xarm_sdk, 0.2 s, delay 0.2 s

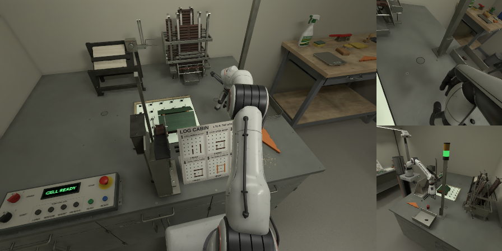R 800 -239 892, -3 33 -94, 47 -83 -31, 22, tips 23 36 154, 24 97 156, 9 61 105, -14 57 94, -31 56 85. Base. Head -12 47. Camera 21 139 1642, 67 -14 -73, -21 -98 0
arm.set_servo_cartesian([800.1, -238.7, 891.6, -161.9, -7.3, 27.0])
arm.set_gripper_position(138)
arm.move_thumb(23.4, 36.0, 154.3)
arm.move_index(23.7, 97.4, 156.2)
arm.move_middle(9.3, 61.4, 105.1)
arm.move_ring(-13.9, 57.0, 94.2)
arm.move_little(-30.6, 55.5, 85.1)
base.move(0.0, 0.0, 0.0)
head.move(-11.9, 47.0)

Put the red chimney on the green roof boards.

arm.set_servo_cartesian([798.8, -314.0, 877.1, -170.5, -4.4, 57.5])
arm.set_gripper_position(137)
arm.move_thumb(23.3, 36.1, 154.4)
arm.move_index(23.7, 97.5, 156.0)
arm.move_middle(9.3, 61.4, 105.2)
arm.move_ring(-13.9, 57.1, 94.0)
arm.move_little(-30.4, 55.7, 84.6)
base.move(0.0, -0.1, 0.0)
head.move(-11.8, 46.9)
